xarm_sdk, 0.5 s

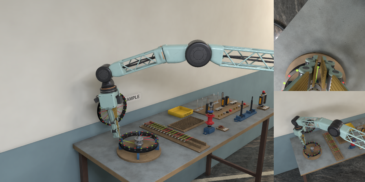R 1087 -27 97, -14 1 -99, -8 -100 0, 8. Base. Camera 802 1319 733, 12 -95 -28, -99 -12 0
arm.set_servo_cartesian([1087.0, -26.6, 97.4, 179.9, 8.3, -4.6])
arm.set_gripper_position(39)
base.move(0.0, 0.0, 0.0)

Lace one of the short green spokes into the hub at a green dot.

arm.set_servo_cartesian([1046.9, -23.3, 109.2, 179.8, 2.4, -4.5])
arm.set_gripper_position(43)
